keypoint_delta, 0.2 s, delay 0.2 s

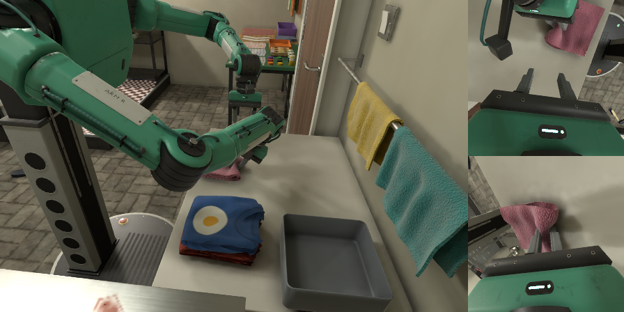R 17 551 773, -47 88 10, 86 48 -18, 17. L 47 458 892, -2 98 -21, -99 0 10, 50. Base. Camera 571, 1 55 84, 100 -3 0

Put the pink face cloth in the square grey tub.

R499501499502499500486492504 L500500500 B500500500
